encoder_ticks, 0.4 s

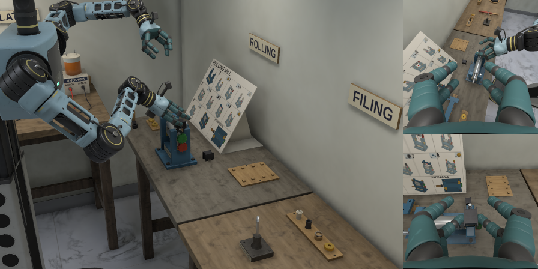R joints 42 4 -72 97 -6 -80 154, 513 103 1000, 78 17 -60, 22 -98 0, 57, tips 19 -37 131, 19 37 131, -19 18 130, -19 -19 130. L joints 48 96 -41 110 -46 61 -143, 462 311 1189, 38 -66 -64, -87 -50 0, 47, tips 19 32 131, 19 -31 131, -19 -31 131, -19 31 131. Torso joints 789. Base. Camera 386 -1447 1681, 12 89 -44, 99 -13 0
2523,2091,1232,3150,1982,1135,3795,57,19,-37,131,19,37,131,-19,18,130,-19,-19,130,2597,3142,1581,3298,1525,2742,426,47,19,32,131,19,-31,131,-19,-31,131,-19,31,131,789,0,0,2048

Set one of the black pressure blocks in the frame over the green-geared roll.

2503,2074,1222,3110,1945,1143,3782,58,19,-37,131,19,37,131,-19,-2,121,-19,2,121,2597,3141,1582,3298,1524,2741,427,47,19,32,131,19,-32,131,-19,-32,131,-19,32,131,789,0,0,2048
